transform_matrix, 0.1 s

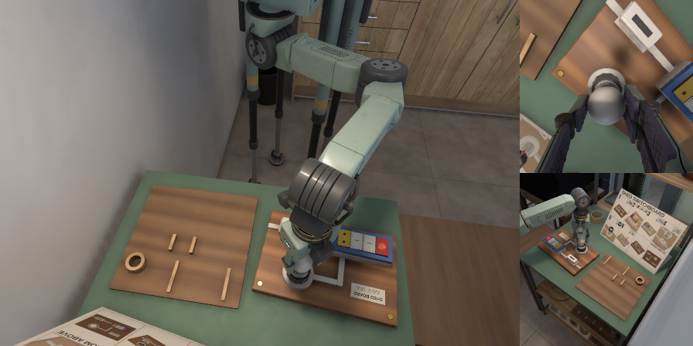R 714 331 889, 0 -1 -100, -85 53 -1, 43. Base. Camera 947 375 1476, -52 -30 -80, -49 87 -1
matrix: -0.528 -0.849 0.004 0.714 -0.849 0.528 -0.006 0.331 0.003 -0.006 -1.000 0.889; gripper: 0.043
base: 0.000 0.000 0.000

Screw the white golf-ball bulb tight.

matrix: -0.748 -0.664 0.002 0.714 -0.664 0.748 -0.007 0.331 0.003 -0.006 -1.000 0.889; gripper: 0.036
